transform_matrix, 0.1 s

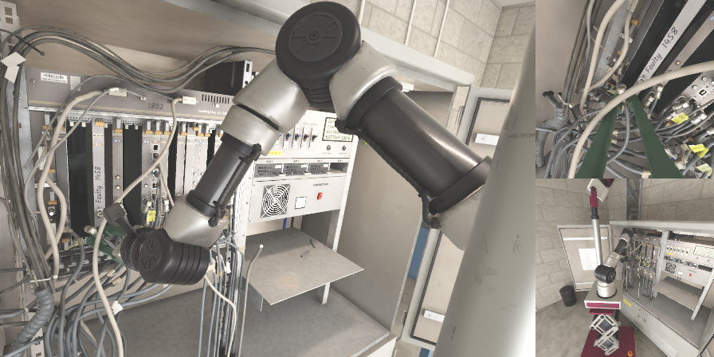R 257 669 1113, 47 84 -26, 75 -24 62, 7. Camera -212 284 1402, 96 13 -24, 16 -98 12
matrix: -0.458 0.752 0.474 0.257 0.484 -0.236 0.843 0.669 0.746 0.615 -0.256 1.113; gripper: 0.007

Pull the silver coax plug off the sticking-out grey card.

matrix: -0.457 0.753 0.474 0.262 0.484 -0.237 0.843 0.664 0.746 0.614 -0.256 1.114; gripper: 0.000
